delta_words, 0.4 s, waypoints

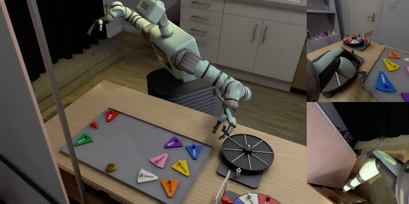R -368 670 1642, -27 42 -87, -84 34 42, 81, tips 13 -10 103, 18 89 104, 3 90 105. L 244 787 848, -63 71 -33, -45 1 89, 16, tips 13 -19 104, 13 -59 106, 5 -36 62. Base. Camera 881, -1 59 81, 100 2 0

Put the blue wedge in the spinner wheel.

R right 0 L left 65 down 23 away 16 cw 2 close 4t500496499i500503499m500500500 B500500500
